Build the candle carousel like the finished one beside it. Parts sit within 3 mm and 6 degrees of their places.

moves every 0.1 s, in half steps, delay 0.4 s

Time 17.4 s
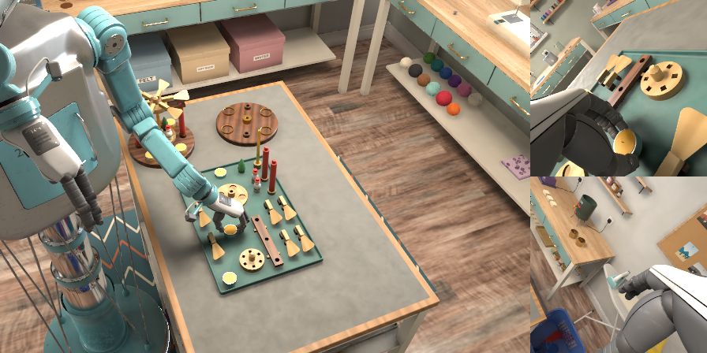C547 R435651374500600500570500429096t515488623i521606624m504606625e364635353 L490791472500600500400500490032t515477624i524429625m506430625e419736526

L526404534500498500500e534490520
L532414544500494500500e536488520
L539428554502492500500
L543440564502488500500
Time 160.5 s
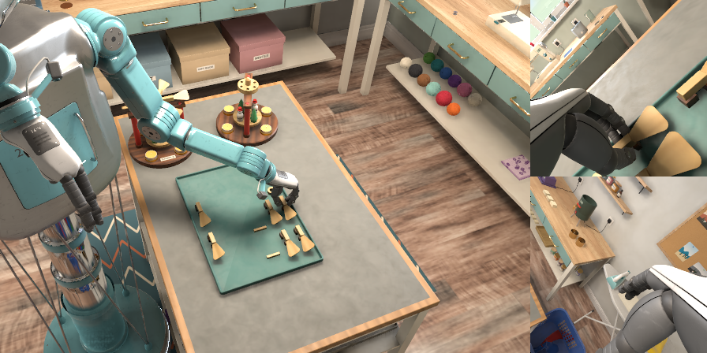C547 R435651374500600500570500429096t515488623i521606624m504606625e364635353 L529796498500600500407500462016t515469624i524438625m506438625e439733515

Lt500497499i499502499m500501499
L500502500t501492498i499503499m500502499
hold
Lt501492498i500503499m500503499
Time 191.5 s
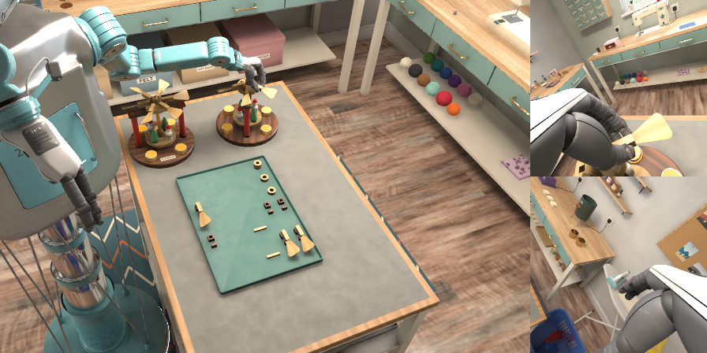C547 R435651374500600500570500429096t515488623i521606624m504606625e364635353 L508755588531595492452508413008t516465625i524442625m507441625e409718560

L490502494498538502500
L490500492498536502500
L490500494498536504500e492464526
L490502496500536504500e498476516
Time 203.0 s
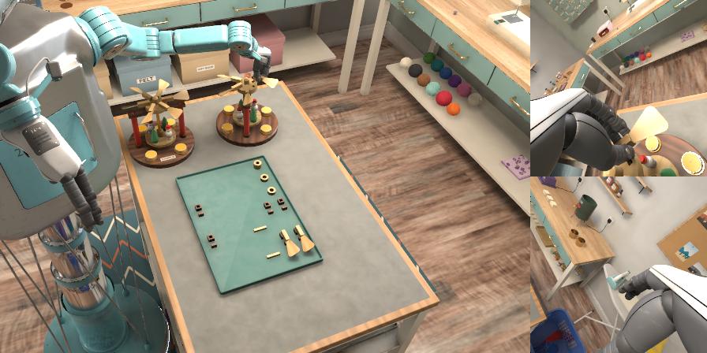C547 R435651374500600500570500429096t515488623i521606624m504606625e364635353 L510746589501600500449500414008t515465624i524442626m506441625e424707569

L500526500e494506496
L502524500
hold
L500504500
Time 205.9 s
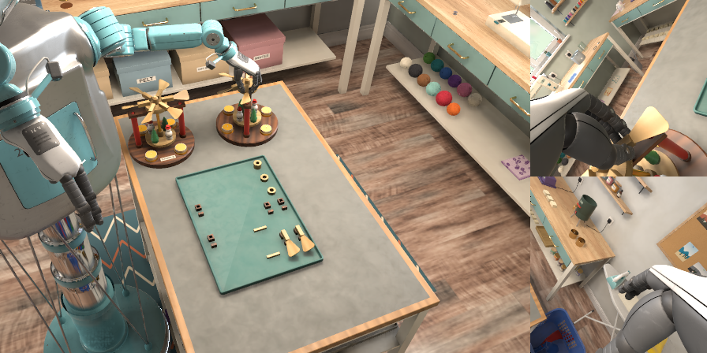C547 R435651374500600500570500429096t515488623i521606624m504606625e364635353 L499755583502600504400502503008t515465625i524443626m506442625e404706570

Lt500501500i500499500m500499500
Lt500501500i500498500m500498500
Lt500502500i500497500m500497500
Lt500502500i500497500m500496500
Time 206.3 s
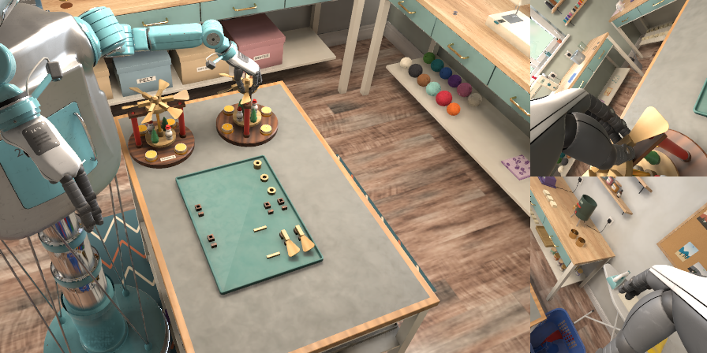C547 R435651374500600500570500429096t515488623i521606624m504606625e364635353 L499755583502600504400502503009t515466625i524442626m506441625e404706570

Lt500504499i500495499m500495500
Lt500502499i500497499m500498500
hold
hold
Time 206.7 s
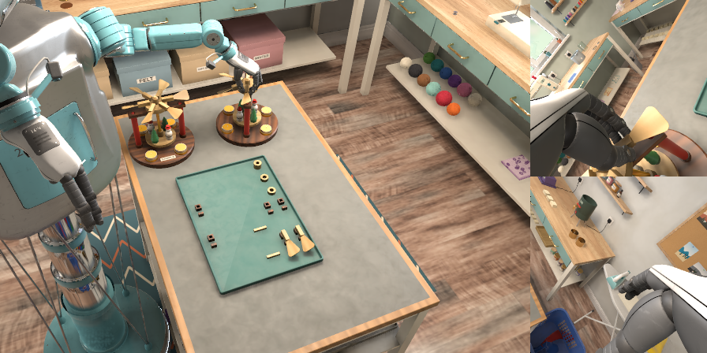C547 R435651374500600500570500429096t515488623i521606624m504606625e364635353 L499755583502600504400502503014t515468625i524439626m506439625e404706570

L500490498
L500470494e500498502
L506460476e504512492
L513462450500498500500e510522486
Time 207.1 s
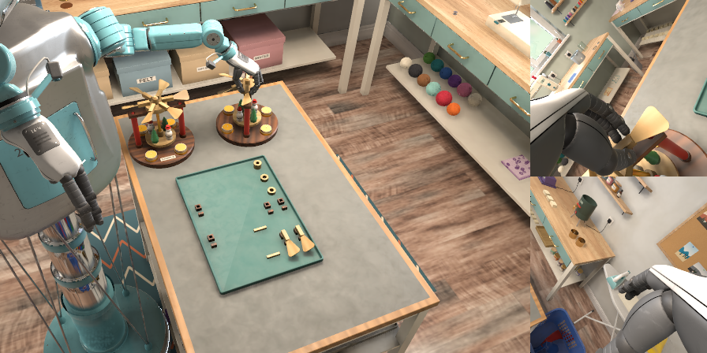C547 R435651374500600500570500429096t515488623i521606624m504606625e364635353 L499755583502600504400501503018t515470624i524437625m506437625e404706570

L521478424500496500500t500502500i500498500m500498500
L527498404500492500500
L529514394498490500500
L529522392498488500500
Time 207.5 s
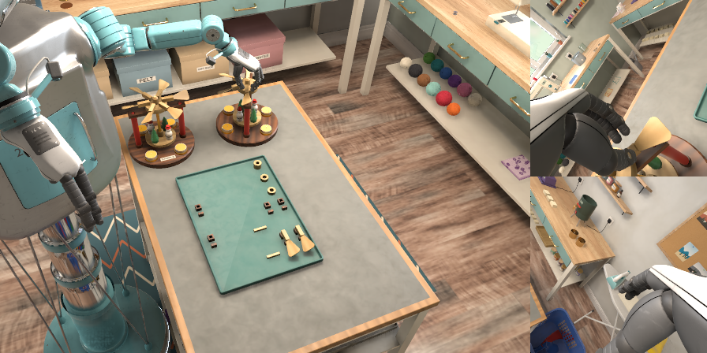C547 R435651374500600500570500429096t515488623i521606624m504606625e364635353 L501747576502600504400502502018t515470624i524437625m506437625e405708569

L529526392498488500500
L529530394498488500500
L529534396498488500500
L527536396498488500500
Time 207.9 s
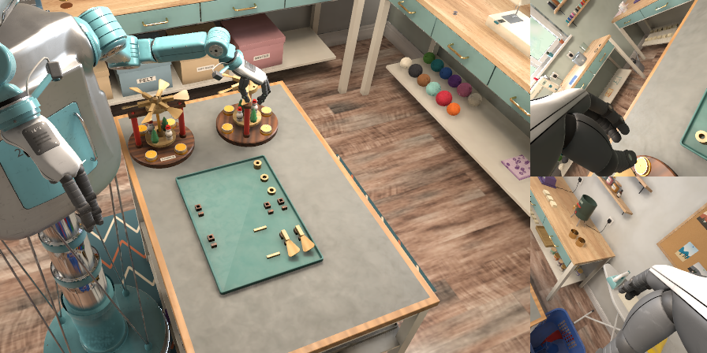C547 R435650374500600500570500429096t515488623i521606624m504606625e364635353 L506750557501600504400501495022t515472624i524435625m506435625e411715563

L527536396498488500500
L527534396498488500500
L527534396498488500500
L529534396498488500500
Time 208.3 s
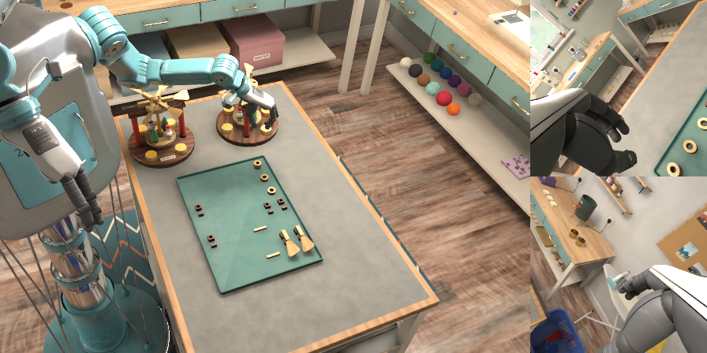C547 R435650374500600500570499429096t515488623i521606624m504606625e364635353 L513758532501600503401501485022t515472624i524435625m506435625e420723553

L529536394498488500500
L527536396498488500500
L527536396498488500500
L527536396498488500500
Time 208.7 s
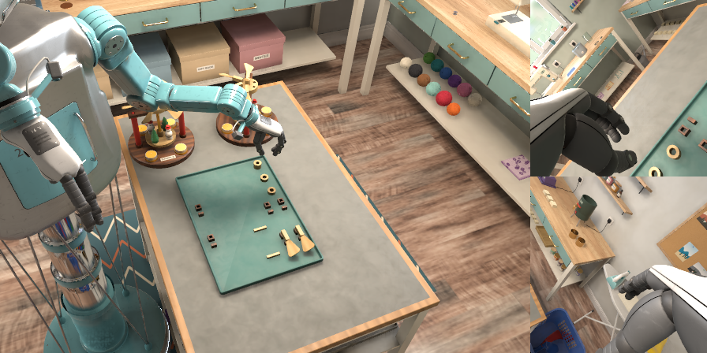C547 R435651374500600500570499429096t515488623i521606624m504606625e364635353 L519765510500600502403501476022t515472624i524435625m506435625e429731537

L527538396498490500500
L527540398498490500500e539492420
L525540404498492500500e545484440
L523540418498494498500e541480448
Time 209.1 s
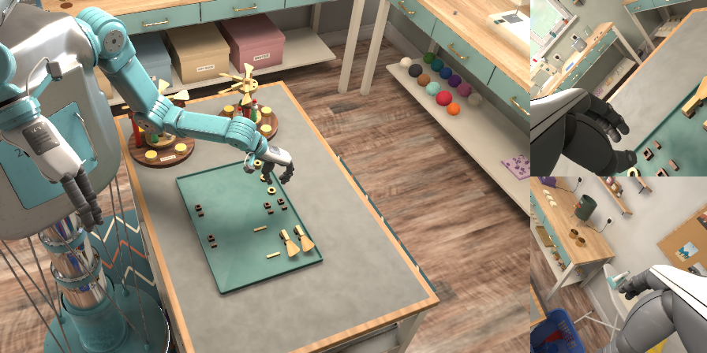C547 R435651374500600500570499429096t515488623i521606624m504606625e364635353 L524773488500600501405500467022t515472624i524435625m506435625e437734518

L517538440e532482460
L510532460e524486478
L504522480500500500500e518490496
hold
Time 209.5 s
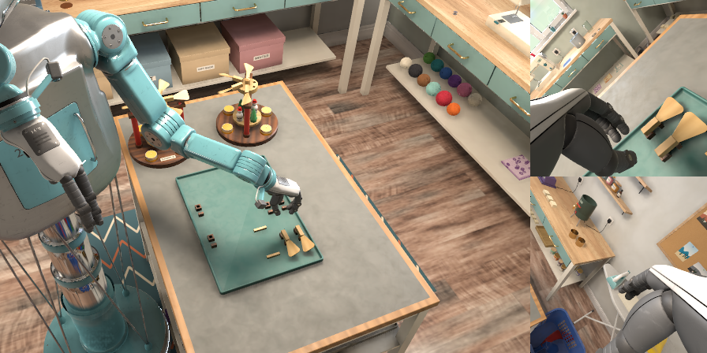C547 R435651374500600500570500429096t515488623i521606624m504606625e364635353 L529780471500600500407500463022t515472624i524435625m506435625e445731504

hold
hold
L500516502
L500534502
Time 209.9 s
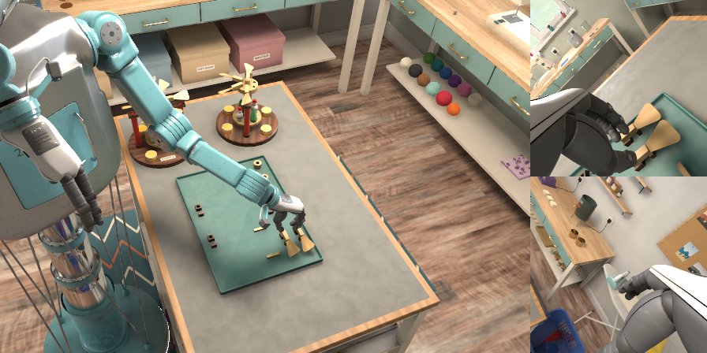C547 R435651374500600500570500429096t515488623i521606624m504606625e364635353 L530785465500600500407500462022t515472624i524435625m506435625e449728501

L498544500
L500544500t500497500i500502500m500503500
L500536500t501497500i500501500m500501500
L500524500t501493498i500502499m500503499
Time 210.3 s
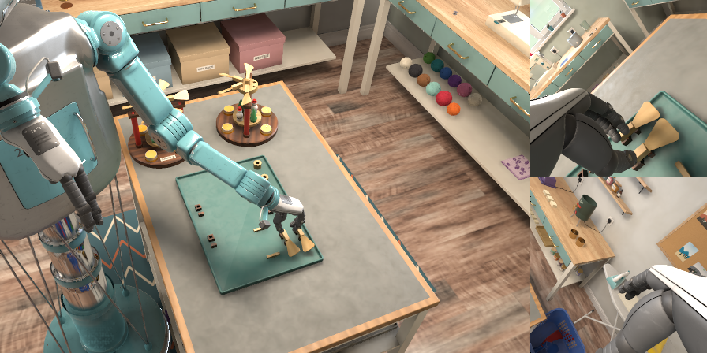C547 R435651374500600500570500429096t515488623i521606624m504606625e364635353 L530788466500600500407500462022t515472624i524435625m506435625e449728500

L500512500t500499500i500499500m500501500
Lt500497499i500501500m500502499
Lt500495499i500503500m500503499
Lt500501501i500500501m500500501
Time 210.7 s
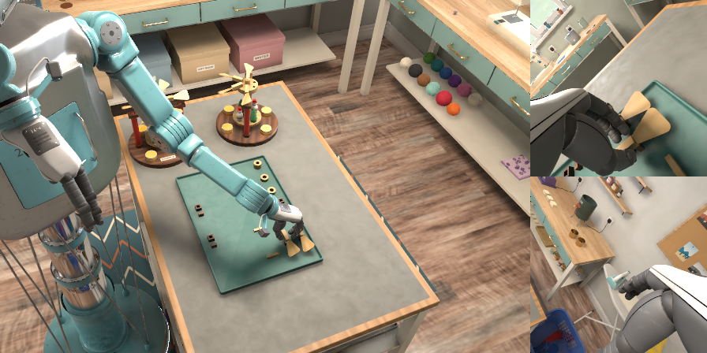C547 R435651374500600500570500429096t515488623i521606624m504606625e364635353 L530796466500600500407500462017t515469624i524436625m506437625e450728498

Lt500501500i500499500m500499500
Lt500498500i500501500m500502500
Lt501494498i499504499m500504499
Lt500502501i500500501m500500501
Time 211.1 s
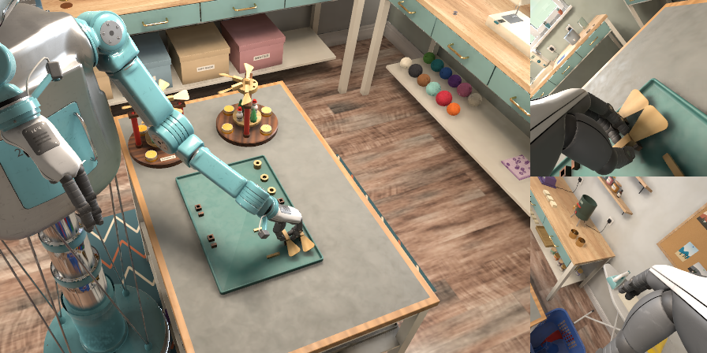C547 R435651374500600500570500429096t515488623i521606624m504606625e364635353 L530796466500600500407500462012t515465623i524438625m506439624e450728498

Li500504500
Lt500501500i501500500m500501500
Lt500493499i500503499m500504499
Lt501492498i499502499
